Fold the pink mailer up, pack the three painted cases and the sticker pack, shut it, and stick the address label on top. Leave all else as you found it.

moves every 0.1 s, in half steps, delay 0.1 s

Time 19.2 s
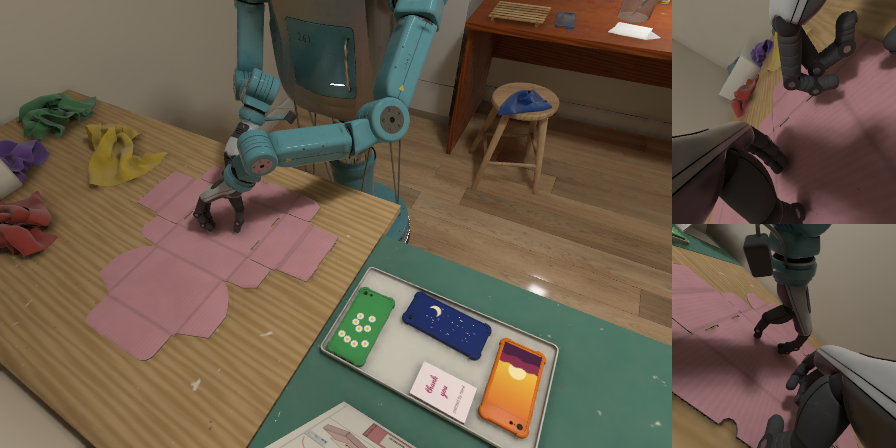C548 R435662431489598485444482419021t518523604i516574608m506544574e428649520 L429666396493597478598503483047t510482623i518419625m504421625e520626429

R507492511t499496502
R520508534t498495503
R523528540
R518538532500500500500t499498501
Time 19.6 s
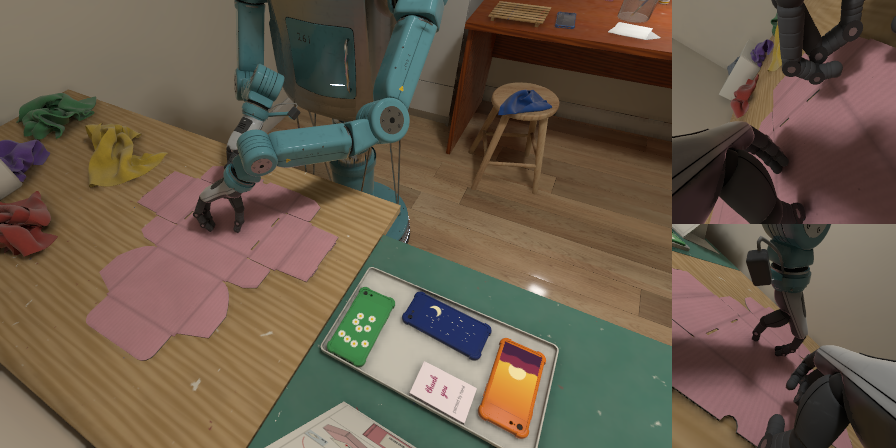C548 R437661434488598483444479420023t517521606i516574608m506544574e429649521 L429666396493597478598503483047t510482623i518419625m504421625e520626429

R510528517
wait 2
R498502498
R498504498
R495512494506500495500e493496493
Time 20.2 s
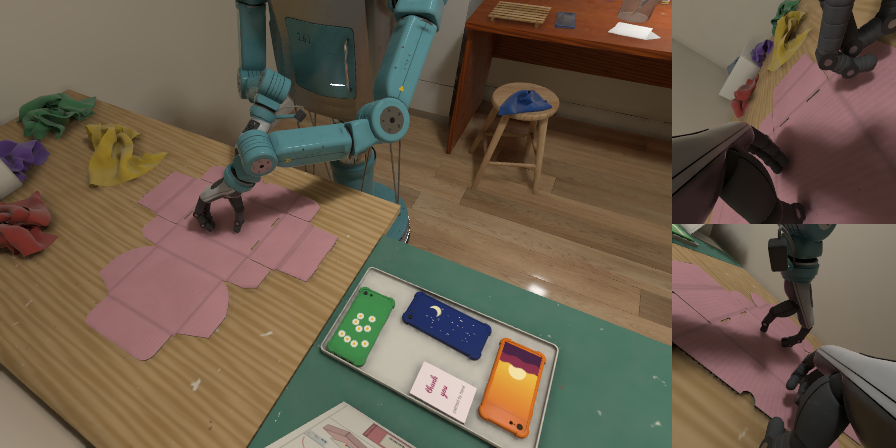C548 R440665438488598483444479420025t517519606i516574608m506544574e430651527 L429666396493597478598503483047t510482623i518419625m504421625e520626429

R493522489511500493500
R492526487515500490500
R495524489513500491500
R495514492507500493500
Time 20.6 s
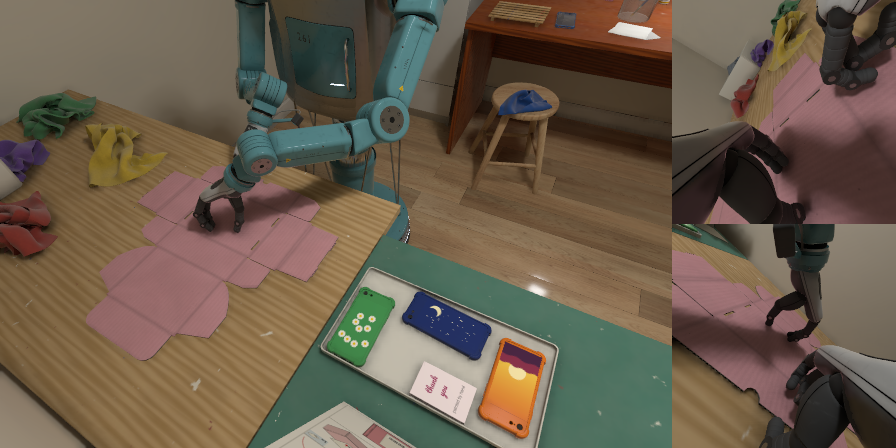C548 R439669437492599489443487419025t517519606i516574608m506544574e429650525 L429666396493597478598503483047t510482623i518419625m504421625e520626429

R498506496504500498500
hold
hold
R498504498
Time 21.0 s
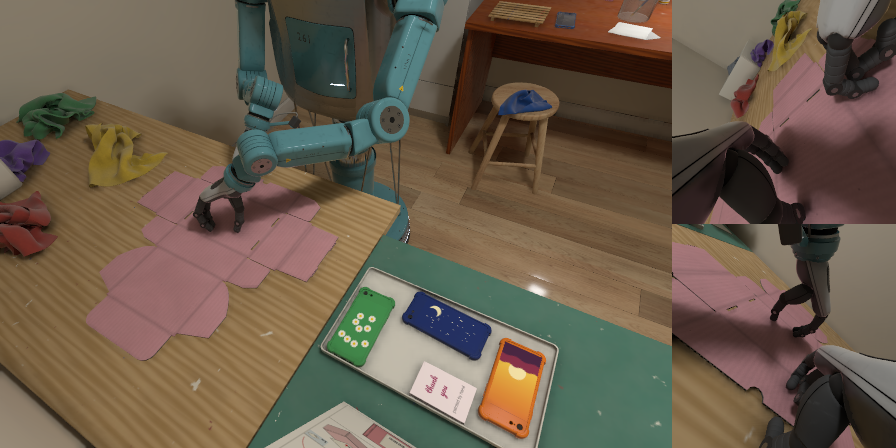C548 R439670436495600493443491418025t517519606i516574608m506544574e429650524 L429666396493597478598503483047t510482623i518419625m504421625e520626429

R498508498
R498512498
R498514498
R498502498 L498502498500500500500
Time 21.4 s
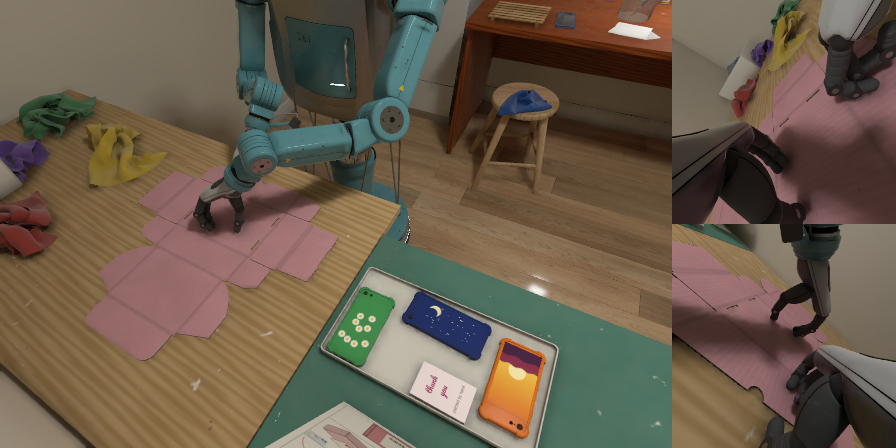C548 R439671436495600492443491418025t516520606i516574607m506544574e429650524 L429666396493597478598503483047t510482623i518419625m504421625e520626429

hold
L498504498
hold
hold
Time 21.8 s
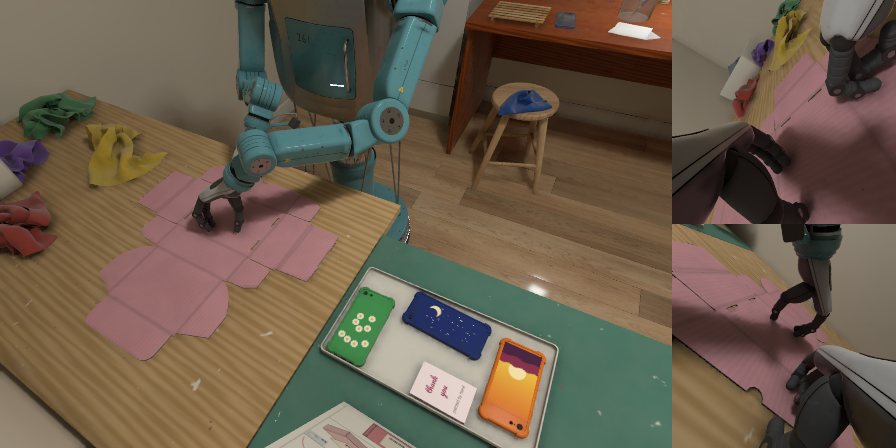C548 R438671436495600493443491418025t517519606i516574608m506544574e429650524 L428666396493597477598504483048t513484624i521421626m504421625e520626429

hold
R502502500 L502518502
L502528502
R500502500 L504530500
hold
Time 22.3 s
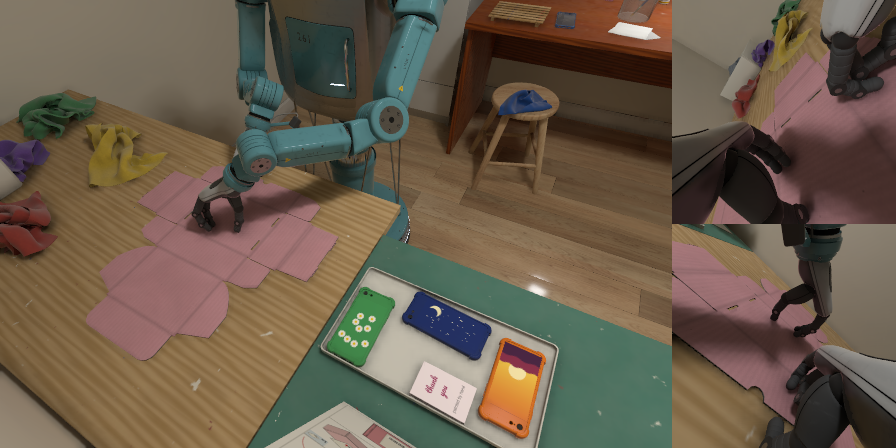C548 R439671436495600493443491418025t517519606i516574608m506544574e430650524 L428666396492597477598504483049t512485624i521422625m504421625e519626430

hold
hold
R495502489 L508534501
R490502481 L509540505
R487502477 L509540505
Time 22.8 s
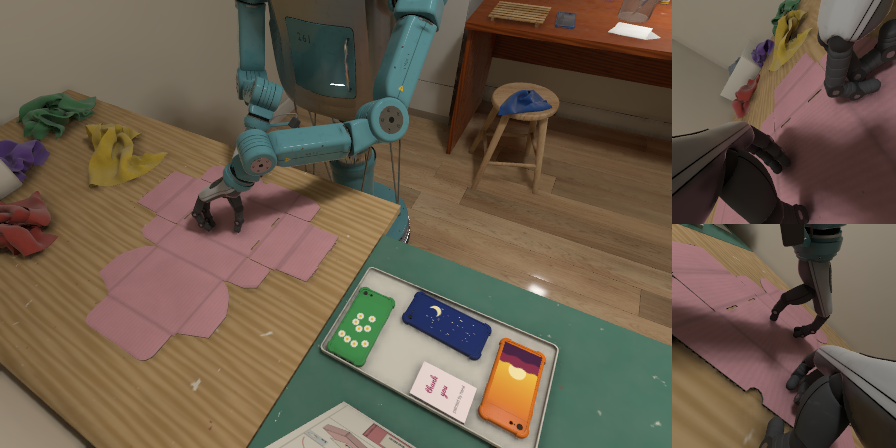C548 R438671435495600493443491418025t517519606i516574608m506544574e429650524 L428666396492597477598504483049t512486624i520422625m504421625e519626430

R488502479
R490502483 L508540503
hold
Rt501504499
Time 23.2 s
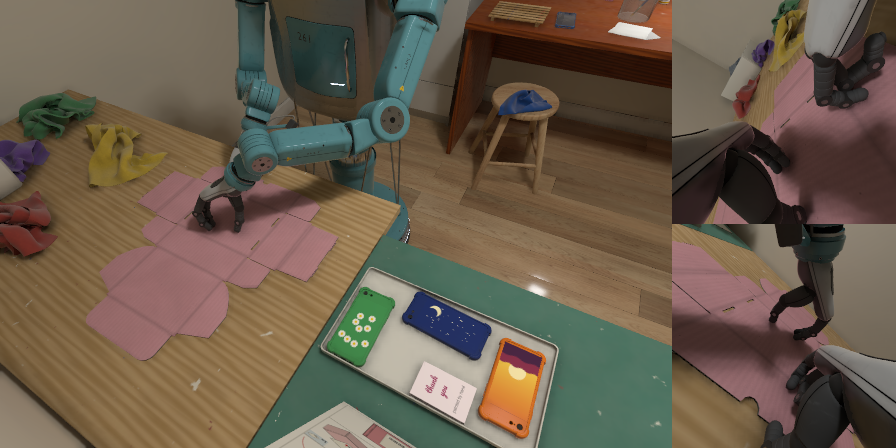C548 R437670433495600493443492418028t516516607i516574608m506544574e429649521 L428666397491597476598505483049t510485624i520422625m504421625e520627430

hold
Rt501505498 L508540501
R492504487 L510544503
R492504485t502506498 L511548505
R490504483t503507497
hold
